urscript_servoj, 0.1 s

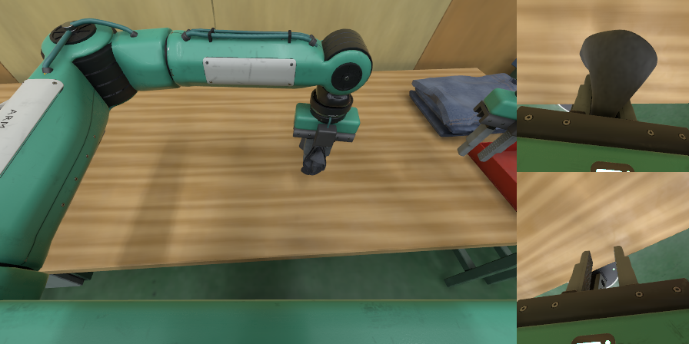R joints 102 84 -88 116 -79 99 -128, 450 -450 990, 0 9 -100, -31 -95 -8, 30. L joints 97 2 -88 97 97 -91 87, 463 -126 961, 0 0 -100, -13 -99 0, 24. Torso joints 552. Base. Head 0 52. Camera 130 -3 1336, 61 0 -79, 0 -100 0
servoj([1.7746, 1.4631, -1.5430, 2.0247, -1.3761, 1.7224, -2.2408]) # right
rq_move(185) # right
servoj([1.6962, 0.0404, -1.5445, 1.6858, 1.6959, -1.5905, 1.5141]) # left
rq_move(200) # left
set_torso([0.552])
set_base([0.000, 0.000, 0.0000])
set_head([-0.0013, 0.9074])

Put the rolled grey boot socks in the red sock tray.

servoj([1.6962, 0.0403, -1.5444, 1.6855, 1.6959, -1.5909, 1.5113]) # left
rq_move(208) # left
set_base([0.000, -0.015, -0.0002])
set_head([-0.0030, 0.9074])
